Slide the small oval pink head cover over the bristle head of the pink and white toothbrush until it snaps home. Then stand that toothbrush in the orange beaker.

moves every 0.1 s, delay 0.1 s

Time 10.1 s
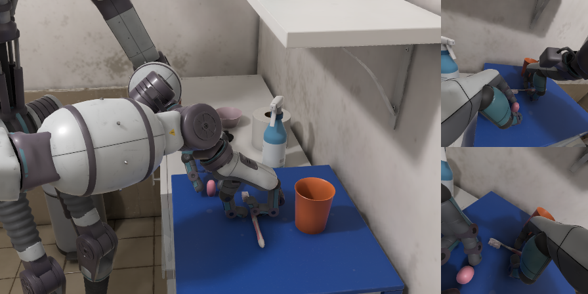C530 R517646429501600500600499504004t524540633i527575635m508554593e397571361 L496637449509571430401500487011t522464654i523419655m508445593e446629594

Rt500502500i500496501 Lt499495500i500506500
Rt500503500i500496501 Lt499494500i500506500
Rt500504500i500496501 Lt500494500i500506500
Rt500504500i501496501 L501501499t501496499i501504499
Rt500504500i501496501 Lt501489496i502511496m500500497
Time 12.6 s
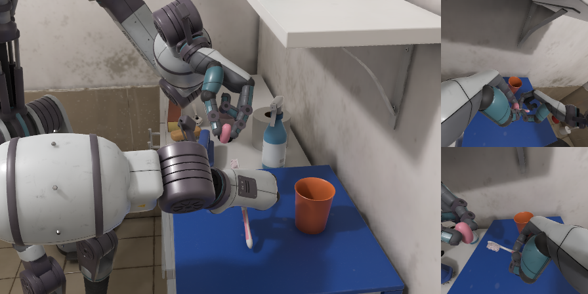C530 R511626421490570571600508506000t524546632i527568635m509556579e379575355 L505594436490568427403477492003t521458653i524426655m509444579e474627561

R495494493519500503500 L511470483499501506500
R495494493519500503500 L511477481499501506500
R495494493518501502500 L508492480499501504500
R496494493517501502500 L505508481
R496496495514500502500e498512506 L502515485500500501500e497503496
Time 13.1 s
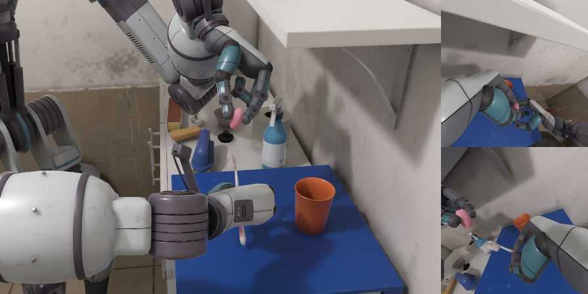C530 R508622418489544589599510508000t524546632i527568635m509556579e376585360 L509586426483565426405469494003t521458653i524426655m509444579e480624546

R498496496510500502500 L502512490
R499498498505500501500 L501507495
hold
R500500501501500500500 L500500500
hold
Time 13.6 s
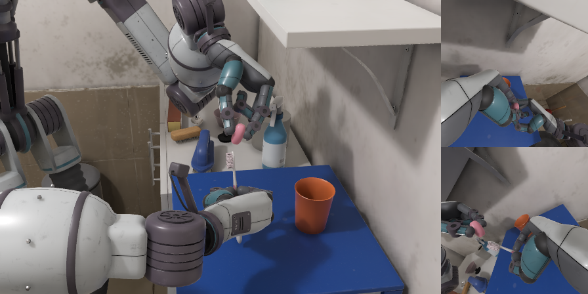C530 R508620417488535593599511509000t524546632i527568635m509556579e376587361 L510589423483565426405468494003t521458653i524426655m509444579e479625545

hold
Le512491511
Le525482520
Le530476524
Le529475523
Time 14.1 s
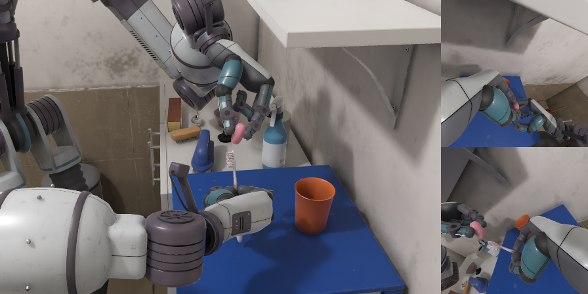C530 R508621417488535593599511509000t524546632i527568635m509556579e376587361 L510590423483565426405469494003t521458653i524426655m509444579e487619551

Le529473521
L500501501e528472520
Le527471519
Le525470517
Le522472514
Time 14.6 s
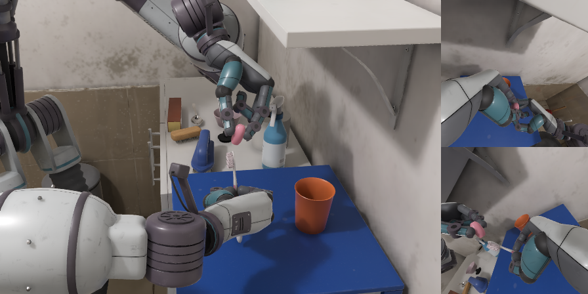C530 R508620417488535593599511509000t524546632i527568635m509556579e376587361 L510589423483565426405469494003t521458653i524426655m509444579e501604561

Rt502509497i502489493 Lt503481494i503520492
hold
hold
hold
hold
